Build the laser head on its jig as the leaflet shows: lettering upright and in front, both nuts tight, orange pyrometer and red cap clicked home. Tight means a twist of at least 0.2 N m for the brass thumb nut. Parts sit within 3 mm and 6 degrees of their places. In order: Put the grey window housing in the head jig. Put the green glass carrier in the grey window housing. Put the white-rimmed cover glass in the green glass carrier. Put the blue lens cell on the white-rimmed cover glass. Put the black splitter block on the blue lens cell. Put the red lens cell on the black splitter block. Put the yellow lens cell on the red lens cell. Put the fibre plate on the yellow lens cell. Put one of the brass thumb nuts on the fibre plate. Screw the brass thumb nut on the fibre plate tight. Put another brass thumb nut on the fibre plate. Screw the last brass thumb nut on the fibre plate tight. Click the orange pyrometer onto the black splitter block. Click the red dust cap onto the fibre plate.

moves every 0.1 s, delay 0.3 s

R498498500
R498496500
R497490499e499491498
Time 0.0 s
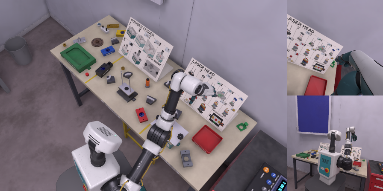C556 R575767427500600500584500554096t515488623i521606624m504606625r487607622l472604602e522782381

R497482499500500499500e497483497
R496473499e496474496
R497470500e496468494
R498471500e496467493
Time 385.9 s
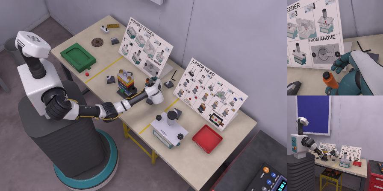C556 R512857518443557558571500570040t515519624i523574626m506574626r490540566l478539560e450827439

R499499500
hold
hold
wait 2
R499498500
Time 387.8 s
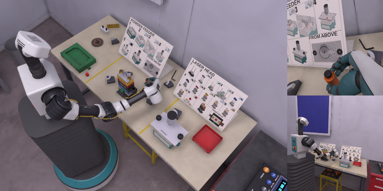C556 R511859519442557558571500570024t515525625i524565626m506564626r490540566l478539560e449827439

Ri497480493r500500497l501500497
Rt504536485r500500497
Rr500500497l500500498
Rr500500497l500500498
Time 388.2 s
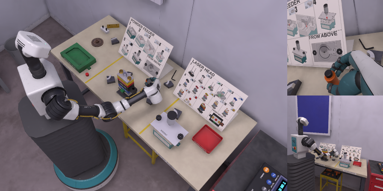C556 R511859519442557558571500570020t515528624i525564626m506564625r490540563l479539557e449827439

hold
R499492500r500501497l500501498
R499480500
R497467495500499500500
R492458486500497500500r499501498l500501498
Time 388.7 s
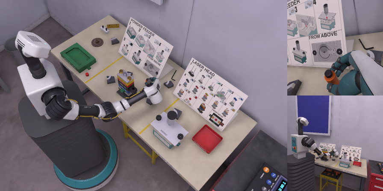C556 R511859519442557558571500570020t515528624i525564626m506564625r490540560l479539554e449827439

R487456475500494500500
R483458466500491500500
R481461461500490500500i496480492r500502499l500501499
R480462459500490500500
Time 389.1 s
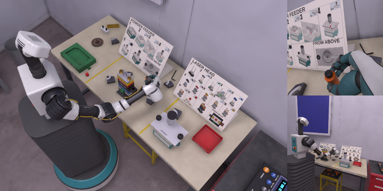C556 R510846515441558557570500572020t515528624i525564626m506564625r490541557l478541552e448829436

R480463460500490500500
R482465464500491501500
R484469468500492501500
R486474473500493501500
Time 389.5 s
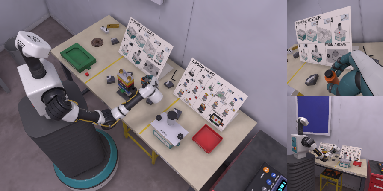C556 R503833501436558550561500579020t515528624i524564626m506564625r490543556l478542551e450831427

R490481481500494501500
R494490491
hold
hold
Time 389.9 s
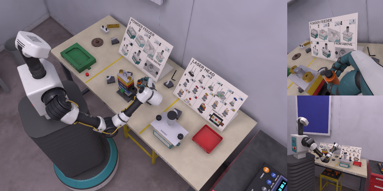C556 R497820486430558542552500585020t515528624i524564626m506564625r490543556l478542551e454830413

R499498501
R498498501
R491501505499500499500
R483504511498500499500
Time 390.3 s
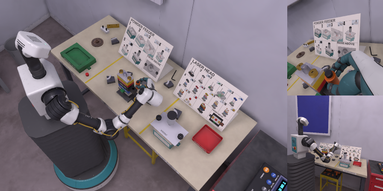C556 R496819485429557541550501586020t515528624i524564626m506564625r490543556l478542551e455829412

R479506513497500499500
R481507512
R488508508498500500500
R493508504
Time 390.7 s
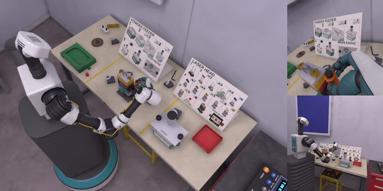C556 R493820486430558540550501586020t515528624i524564626m506564625r490543556l478542551e452831414

R497505501t506536485
hold
hold
hold
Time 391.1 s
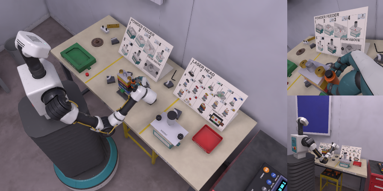C556 R488824490430560539550504586020t515528624i524564626m506564625r490543556l478542551e447835418

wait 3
R499499501501500500500
R499500501
R498502500
R498503500
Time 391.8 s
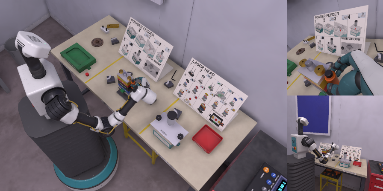C556 R488824490430560539550503586020t515528624i524564626m506564625r490543556l478542551e447835418

R498504500
R499504501
R499504501
R499504501
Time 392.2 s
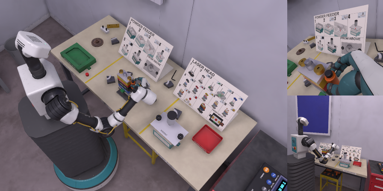C556 R488826490430559539550503586020t515528624i524564626m506564625r490543556l478542551e446835418

R498503500
R498502500
hold
hold
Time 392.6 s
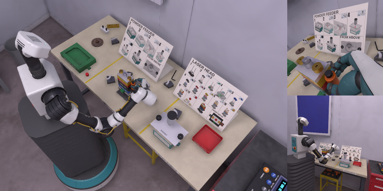C556 R488828490429559539550503586020t515528624i524564626m506563625r490543556l478542551e446836418

R499502501
R499505501
R499508500
R498509500
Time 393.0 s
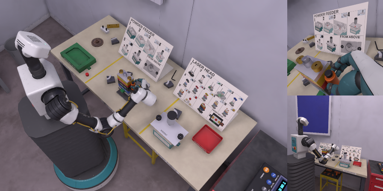C556 R488829490430559539550502586020t516528625i524564626m506563625r490543556l478542551e446836418

R498510500
R498510500t502536485
hold
R498509501
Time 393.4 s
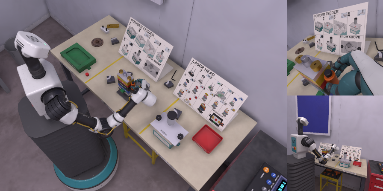C556 R488829490430559540550501586020t518528625i524564626m506563624r490543556l478542551e445836417

R498505501
R498501501
R498498501
R498495501
R498494501
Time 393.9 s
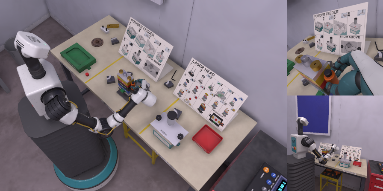C556 R488829490430559540550502586020t518528625i524564626m506563625r490543556l478542551e445836417

hold
hold
R498498500
hold
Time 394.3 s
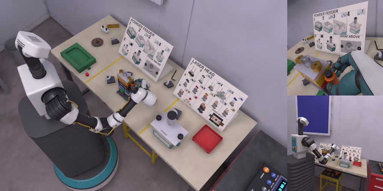C556 R488829490430559539550503586020t516528625i524564626m505563625r490543556l478542551e445836418

hold
Rt505536484i497480493m500485493
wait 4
Rt505534486i498481493
Rt502517495i499491497m500493497
Rt500499500i499500500m500501500
Rt500498500i499503500m500502500
Rt500496500i499504500m500504500
Rt500490499i500511499m500512500r500498502l500499502
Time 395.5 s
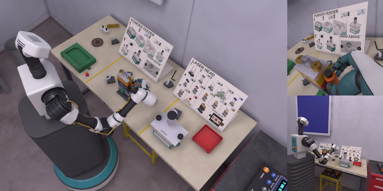C556 R488829490430559539551503586021t516528625i524564626m506563625r490543556l478542551e445836417

Rt500489499i500511499m500515500r500499504l500499503
Rt499493499i501508499m500509500r500498507l501498506
Rt499498500i500502500m500502500l501499503
Rr500500504l500499502
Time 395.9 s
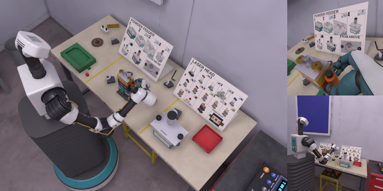C556 R488829490430559539550503586036t516521624i523572626m506572625r490542557l478541551e445836417

Ri500499500r500500502l500500502
Rt500501500r500500502
hold
Rr500500502l500500502
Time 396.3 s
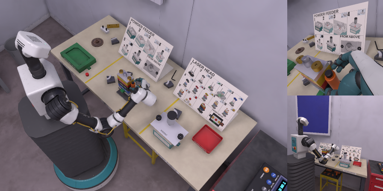C556 R488829490430559539550503586045t515516624i523576625m506577625r490541564l478540557e445836417

Rr500499501
R503493498r500499501
R509485495
R514472492l501499501
R515461491
R511451493
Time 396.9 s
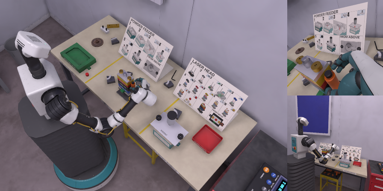C556 R490826489430559539550503586044t515517624i524576625m506577625r490540566l478540559e448834416

R504445497
R499445500
R498448501
R498455501
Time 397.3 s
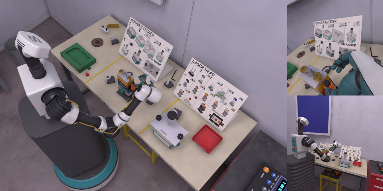C556 R495809486430559539550503586044t515517624i524576625m506577625r490540566l479539560e458826415

R499461500
R499473500
hold
hold
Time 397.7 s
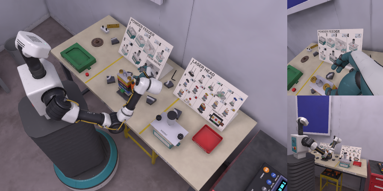C556 R495792486430559539550503586044t515517624i524576625m506577625r490540566l479539560e464820417

hold
hold
hold
R497499501
hold
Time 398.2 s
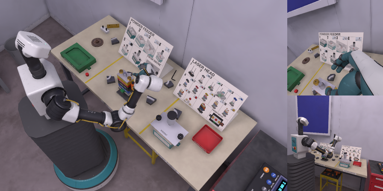C556 R495788486430559539550503586044t515517624i524576625m506577625r490540566l479539560e466816418

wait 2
Ri500501500
Rt500497501i499505501m500494498
Rt500487502i497515502m499480487
Rt500478501i495521501m500468467
Rt500476499i494524498m500474457
Rt500483497i494515496m501487464
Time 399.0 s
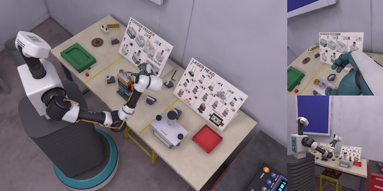C556 R494788486430559539550503586046t515515624i523579626m506574624r490540566l479539560e466816418

Rm501498485
Rt500496499m501499494
Rm500500497
hold
